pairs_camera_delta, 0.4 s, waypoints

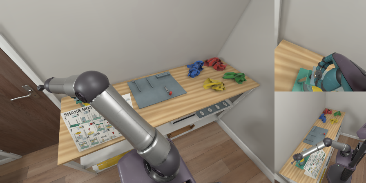R -433 26 778, 0 67 74, -7 -74 67, 20, tips 15 29 124, 24 64 125, 6 63 125, -10 41 57, -21 41 52. Base. Camera 832, 0 -66 -75

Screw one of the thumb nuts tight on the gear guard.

position x=-1 y=-1 z=-1 rotation rx=+0.9 ry=+12.9 rz=+14.6 grip=-15 thumb thumb_x=+1 thumb_y=+12 thumb_z=-3 index index_x=-1 index_y=-8 index_z=-3 middle middle_x=+0 middle_y=-6 middle_z=-3 ring ring_x=-1 ring_y=+3 ring_z=-1 little little_x=+0 little_y=+0 little_z=+0 | base forward=+0 left=+0 turn_left=+0.0
